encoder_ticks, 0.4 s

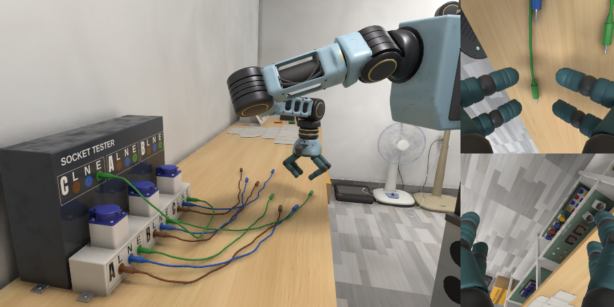R joints 146 69 -121 127 118 -97 -35, 346 -250 358, 0 0 -100, 0 100 0, 112, tips 19 -66 131, 19 66 131, -19 66 131, -19 -66 131. L joints 41 70 -70 132 61 -81 -76, 318 239 70, -2 1 -100, 74 68 -1, 30, tips 19 23 109, 19 -23 109, -19 -23 109, -19 23 109. Torso joints 750. Base. Camera -565 738 416, 93 -27 -26, -27 -96 0
3706,2827,676,3498,3391,949,1653,112,19,-66,131,19,66,131,-19,66,131,-19,-66,131,2514,2848,1247,3546,2740,1121,1179,30,19,23,109,19,-23,109,-19,-23,109,-19,23,109,750,0,0,2048

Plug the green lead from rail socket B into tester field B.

3706,2828,676,3499,3391,949,1653,112,19,-66,131,19,66,131,-19,66,131,-19,-66,131,2521,2785,1237,3522,2716,1099,1175,31,19,23,109,19,-24,110,-19,-23,110,-19,23,110,750,0,0,2048
